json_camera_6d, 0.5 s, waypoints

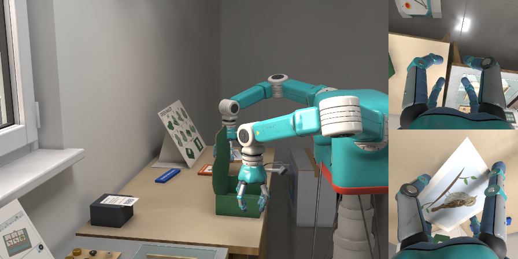R 153 113 2130, 1 98 21, -100 3 -9, 104, tips 0 -59 124, 85 0 118, 0 59 124, -80 0 119. L 172 222 1420, 2 98 21, 67 14 -73, 54, tips 0 33 123, 33 0 123, 0 -34 123, -33 0 123. Base. Camera 1410, -1 -98 -21
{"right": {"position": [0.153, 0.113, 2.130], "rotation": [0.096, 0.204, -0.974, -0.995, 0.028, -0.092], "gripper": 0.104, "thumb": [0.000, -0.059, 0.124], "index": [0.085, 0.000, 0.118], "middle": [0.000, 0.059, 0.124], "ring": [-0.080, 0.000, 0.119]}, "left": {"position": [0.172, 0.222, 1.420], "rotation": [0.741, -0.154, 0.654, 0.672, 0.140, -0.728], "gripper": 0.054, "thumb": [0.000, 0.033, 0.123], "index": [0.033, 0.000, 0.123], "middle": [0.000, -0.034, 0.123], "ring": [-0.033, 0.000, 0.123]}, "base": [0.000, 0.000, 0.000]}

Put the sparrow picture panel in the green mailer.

{"right": {"position": [0.229, 0.113, 2.044], "rotation": [-0.017, 0.210, -0.978, -1.000, 0.005, 0.018], "gripper": 0.090, "thumb": [0.000, -0.042, 0.124], "index": [0.085, 0.000, 0.118], "middle": [0.000, 0.032, 0.123], "ring": [-0.076, 0.000, 0.121]}, "left": {"position": [0.171, 0.224, 1.419], "rotation": [0.741, -0.155, 0.654, 0.672, 0.139, -0.728], "gripper": 0.054, "thumb": [0.000, 0.034, 0.123], "index": [0.033, 0.000, 0.123], "middle": [0.000, -0.034, 0.123], "ring": [-0.033, 0.000, 0.123]}, "base": [0.001, 0.000, 0.000]}
